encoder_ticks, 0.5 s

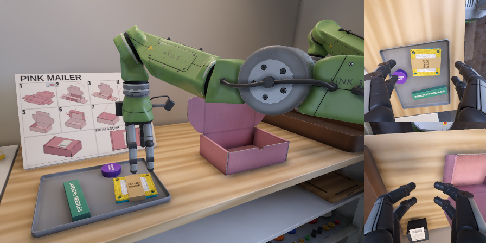R joints -1 -6 89 31 64 -143 -34, 542 -156 168, 6 13 -99, -7 99 13, 36, tips 18 -27 147, 18 26 146, -18 26 147, -18 -27 146. L joints 34 -9 89 25 48 -131 9, 453 450 102, 0 -1 -100, -100 8 0, 121, tips 19 68 146, 18 -69 146, -18 -69 146, -18 68 147. Torso joints 672. Base. Camera -78 540 353, 89 -34 -29, -35 -94 3
2038,1977,3062,2403,2781,421,1664,36,18,-27,147,18,26,146,-18,26,147,-18,-27,146,2441,1942,3055,2329,2598,556,2147,121,19,68,146,18,-69,146,-18,-69,146,-18,68,147,672,0,0,2048

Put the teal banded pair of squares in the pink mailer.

2038,1977,3062,2402,2781,421,1664,36,18,-27,147,18,26,146,-18,26,147,-18,-27,146,2457,1955,3003,2342,2559,611,2128,121,19,68,146,18,-68,146,-18,-68,146,-18,68,146,672,0,0,2048
